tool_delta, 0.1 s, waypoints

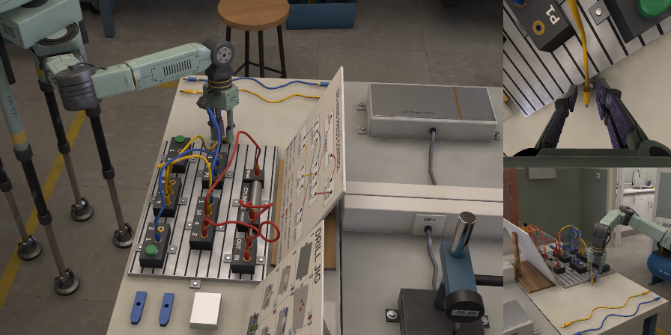R -96 1165 1393, 2 98 -18, -79 13 60, 32. Base. Camera 1199, -1 68 73, 100 2 0

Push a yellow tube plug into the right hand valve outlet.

R500501504499499500500 B500500500
